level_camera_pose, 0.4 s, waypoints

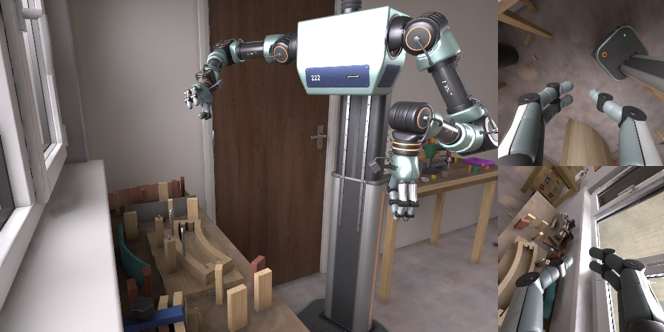R -158 65 958, -2 37 -93, -46 -83 -32, 24, tips 0 -21 145, 12 20 147, -12 20 147. L 370 303 720, 0 100 1, 6 -1 100, 23, tips 0 21 145, 12 -19 146, -12 -19 146. Base. Camera 1320, 0 25 97, 100 1 0
R461516489498537407454417468024t500500500i500500500m500500500 L592576430500600501506499600023t500500500i500500500m500500500 B500500500

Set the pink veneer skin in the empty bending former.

R450539502468549419416446501024 L592576430500600501506499600024t500501500
